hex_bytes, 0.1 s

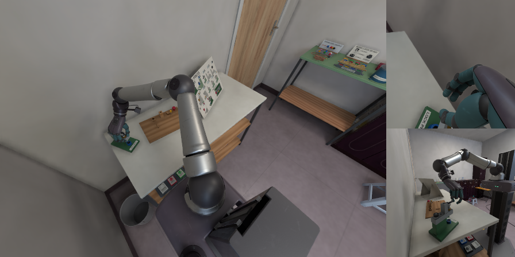R -377 655 428, 0 100 0, -37 0 -93, 20, tips 16 29 124, 24 64 125, 7 64 125, -10 40 66, -21 39 60. Base. Camera 805, 0 80 60, 100 0 0

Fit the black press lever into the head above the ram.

8267FE7DA800800800C9E800800800800800800800800800800800800800800800800800800
